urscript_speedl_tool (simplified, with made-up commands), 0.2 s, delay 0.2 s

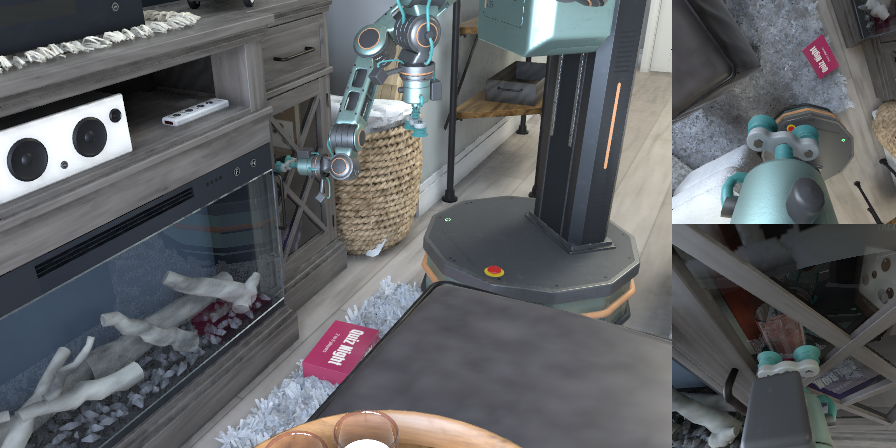R -176 637 1675, -91 8 41, 41 0 91, 0. L 139 410 1233, 0 100 0, -22 0 97, 40. Camera 1095, -2 44 90, 100 4 0

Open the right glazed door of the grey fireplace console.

right: speedl(in_tool([-0.023, 0.002, -0.153, 0.50, -0.11, -0.05]), a=5)
right: rq_move(255)
left: speedl(in_tool([-0.007, -0.003, 0.001, 0.00, 0.00, 0.00]), a=5)
left: rq_move(0)
